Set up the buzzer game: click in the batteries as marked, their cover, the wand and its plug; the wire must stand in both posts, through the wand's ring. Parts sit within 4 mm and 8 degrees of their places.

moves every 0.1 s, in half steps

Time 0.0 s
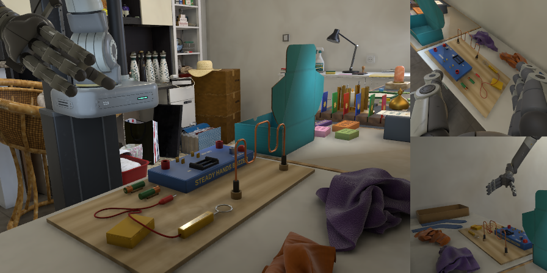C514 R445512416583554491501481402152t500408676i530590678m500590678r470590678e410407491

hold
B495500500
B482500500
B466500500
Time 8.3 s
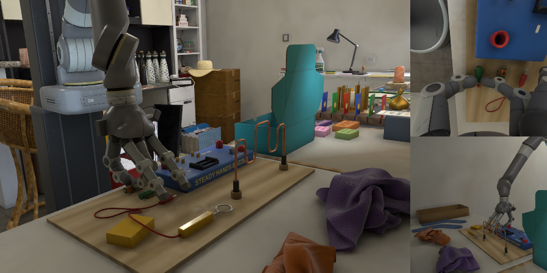C514 R458570422504600497578495438006t500485658i530625657m500514661r470625657e431426484

Rt500501498i500497503m500494497r500497503
Rt500503497i500493506m500490495r500493506
Rt500505497i500493506m500489494r500493506
Ri500492506r500492506
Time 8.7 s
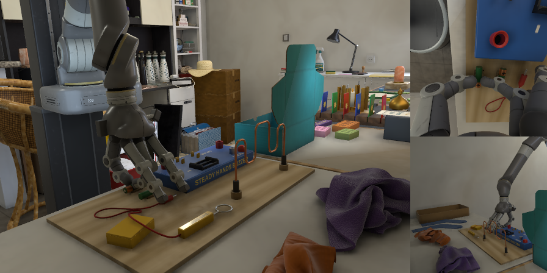C514 R458570422504600497578495438006t500484658i530619662m500514661r470619662e431426484

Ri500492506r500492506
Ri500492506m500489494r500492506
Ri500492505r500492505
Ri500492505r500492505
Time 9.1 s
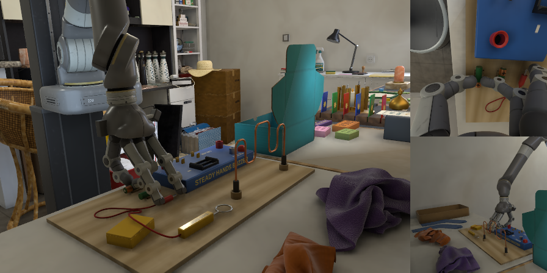C514 R458570422504600497578495438006t500484658i530609669m500514661r470609669e431426484

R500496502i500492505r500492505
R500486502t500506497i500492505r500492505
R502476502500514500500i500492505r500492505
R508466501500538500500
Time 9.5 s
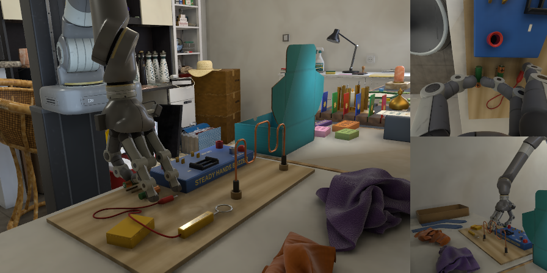C514 R458567423504600497573495432001t500486658i530600675m500510659r470600674e431425486

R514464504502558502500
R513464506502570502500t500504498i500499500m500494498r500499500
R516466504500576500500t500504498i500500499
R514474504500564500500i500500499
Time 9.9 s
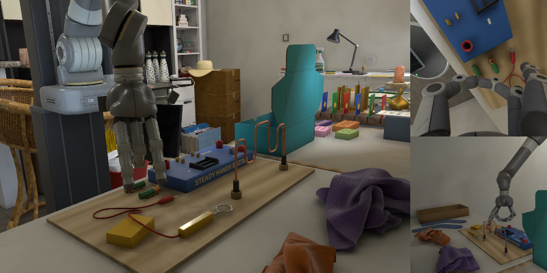C514 R461559424502600496528495404000t500488657i530597675m500507658r470598675e436422494

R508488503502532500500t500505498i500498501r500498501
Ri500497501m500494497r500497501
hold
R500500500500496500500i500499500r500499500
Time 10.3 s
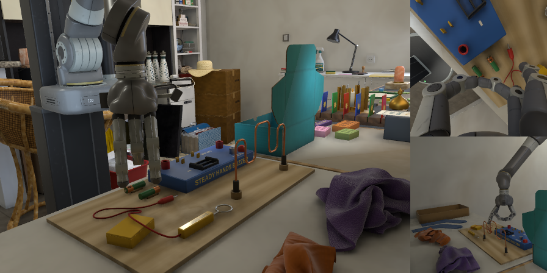C514 R462558424501600496520496402000t500488657i530594676m500507658r470595676e438422496

R498504500500480500500t500500499i500510495m500500499r500510495
R494510497500462500500t500494500i500517491m500508501r500517491
R492514497502448502500t500491501i500522487m500512502r500522487
R492516497502442502500i500516489r500518488
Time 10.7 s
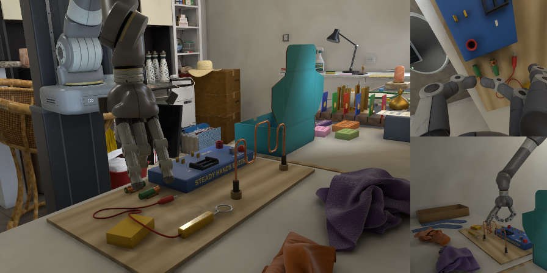C514 R461561424501600498550497413009t500483657i530613666m500515659r470614666e435423493

R492514497502446500500i500515489r500513490
R492510497502454500500m500502501r500507494
R492510497500466500500t500499500r500505496
R494508497500478500500t500501500m500499500
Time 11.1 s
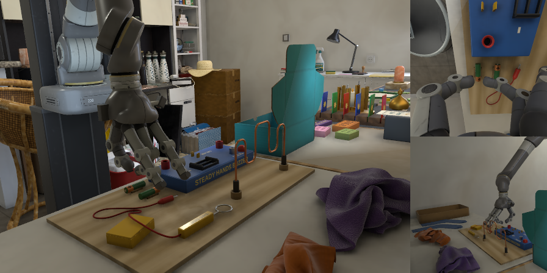C514 R459563423502600499574498433016t500479658i530624657m500519660r470623658e432424489

R496506499500490500500t500501500
R498504500
R502502500500500500500
hold
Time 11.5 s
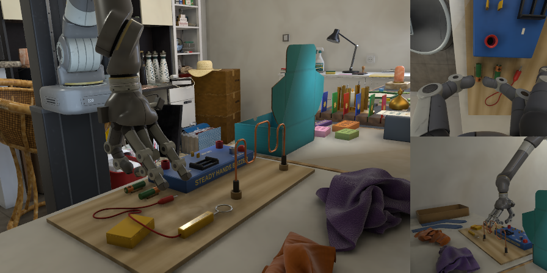C514 R459564423502600499576498435014t500480658i530624657m500518660r470625657e432424488

R500500500
hold
R500504500
R498514498496498497500
R498524498495496495500
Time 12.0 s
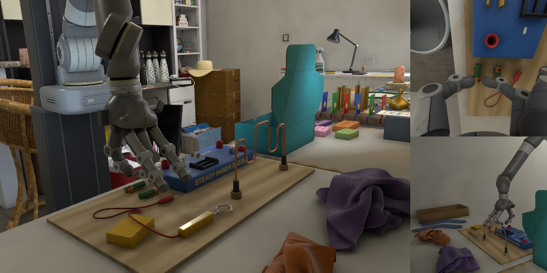C514 R459566422503600497577496436014t500480658i530625657m500518660r470625657e432425487

R498528500
R498524500
R500516500
R500508500
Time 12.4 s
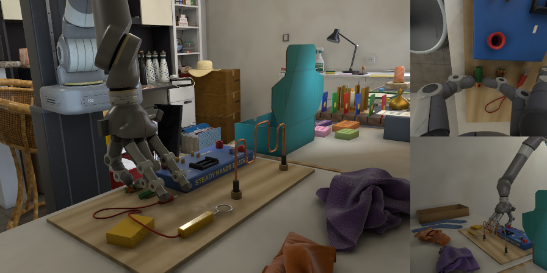C514 R459571422504600497577495437014t500480658i530625657m500518660r470625657e432427485

R500504502
hold
R500500500
hold
Rt500504500m500495500
hold
